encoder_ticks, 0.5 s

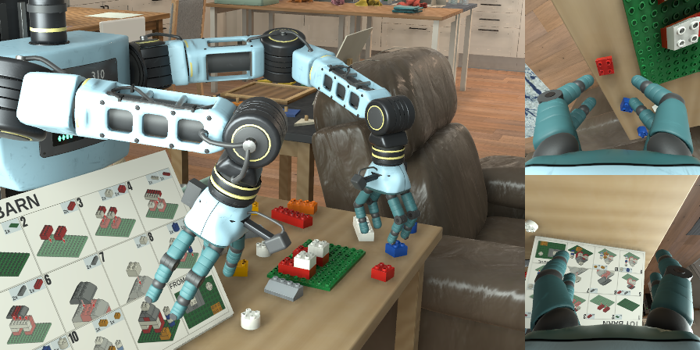R joints 107 24 -117 52 122 -106 108, 531 -235 201, -39 -4 -92, 11 -99 0, 112, tips 19 -66 131, 19 66 131, -19 66 131, -19 -66 131. L joints 98 48 -112 75 98 -76 8, 558 326 89, 1 2 -100, -95 30 0, 49, tips 18 33 131, 19 -33 131, -19 -33 131, -19 33 131. Torso joints 613. Base. Camera 1071 -958 626, -50 81 -30, 85 52 1
3263,2317,714,2635,3433,841,3273,112,19,-66,131,19,66,131,-19,66,131,-19,-66,131,3164,2590,773,2900,3164,1181,2138,49,18,33,131,19,-33,131,-19,-33,131,-19,33,131,613,0,0,2048

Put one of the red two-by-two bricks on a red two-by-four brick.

3263,2317,714,2636,3433,842,3273,112,19,-66,131,19,66,131,-19,66,131,-19,-66,131,3140,2562,761,2834,3196,1208,2210,50,18,33,131,19,-33,131,-19,-33,131,-19,33,131,613,0,0,2048
